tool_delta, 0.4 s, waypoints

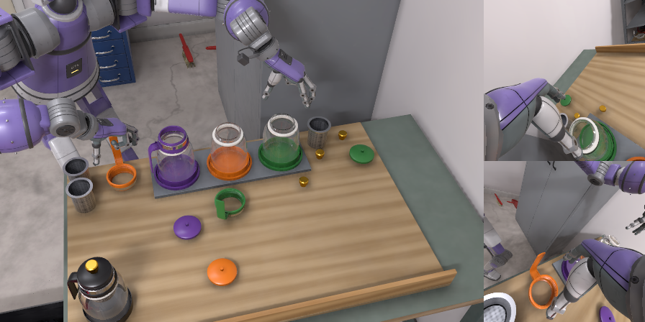R -339 984 931, 0 100 0, 73 0 68, 96, tips 15 -9 124, 24 101 126, 6 103 125, -10 40 66. L 114 877 1014, 0 100 0, -98 0 20, 96, tips 15 10 124, 24 -102 126, 6 -104 125, -10 -40 66. Base. Camera 1125, 0 74 67, 100 0 0

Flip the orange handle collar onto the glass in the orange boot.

R501500599500500499500t500501500i500501500m500500500r500500500 L500500500t500500501i500498500m500500500r500500500 B500500500
